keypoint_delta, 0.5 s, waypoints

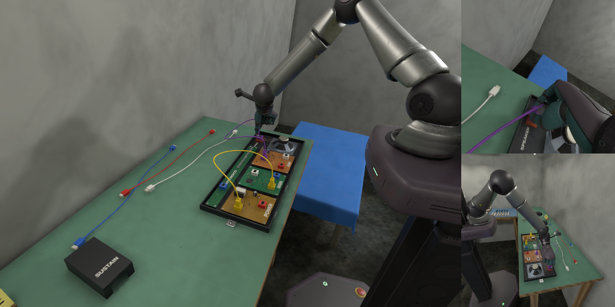R 136 501 999, -11 99 11, 44 -5 90, 4, tips 15 32 124, 16 59 126, 7 44 65, -10 42 58, -22 41 52. Base. Camera 557, 2 53 85, 100 -4 0

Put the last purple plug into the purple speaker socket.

R488490504534503487530504479t500506498i501493497m500500500r500500500l501500499 B500500500
